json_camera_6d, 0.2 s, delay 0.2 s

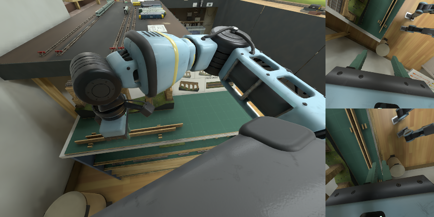R -118 80 353, 0 64 77, 15 76 -63, 14. L -390 -27 220, 0 64 77, 44 69 -58, 70. Base. Head -26 50. Camera 471, 0 -64 -77
{"right": {"position": [-0.118, 0.080, 0.353], "rotation": [0.989, -0.112, 0.096, 0.147, 0.764, -0.628], "gripper": 0.014}, "left": {"position": [-0.390, -0.027, 0.220], "rotation": [0.900, -0.332, 0.283, 0.436, 0.691, -0.577], "gripper": 0.070}, "base": [0.000, 0.000, 0.000], "head": [-0.447, 0.873]}

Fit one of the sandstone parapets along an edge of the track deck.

{"right": {"position": [-0.119, 0.121, 0.414], "rotation": [0.989, -0.111, 0.094, 0.145, 0.815, -0.561], "gripper": 0.014}, "left": {"position": [-0.389, -0.027, 0.220], "rotation": [0.900, -0.332, 0.284, 0.436, 0.691, -0.577], "gripper": 0.070}, "base": [0.000, 0.000, 0.000], "head": [-0.445, 0.873]}
